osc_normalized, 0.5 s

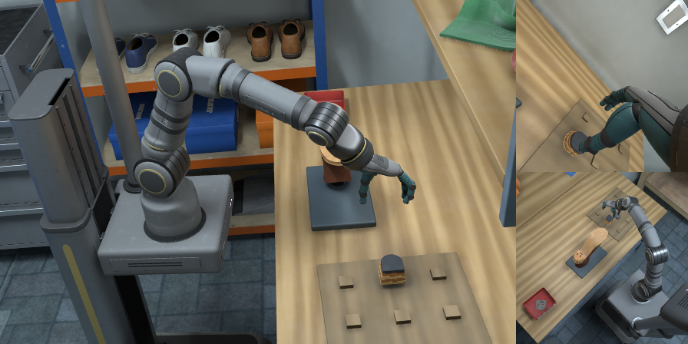R 536 -146 195, 0 0 -100, 100 7 0, 68, tips 13 -1 105, 18 80 105, 3 80 105. Base. Camera 444 -1151 1002, -12 80 -58, 99 7 -10

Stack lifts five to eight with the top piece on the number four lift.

[0.063, -0.224, -0.505, 0.000, 0.000, 0.000, -0.69, 0.000, 0.000, 0.000, 0.000, 0.000, 0.000, 0.000, 0.000, 0.000, 0.000, 0.000, 0.000]
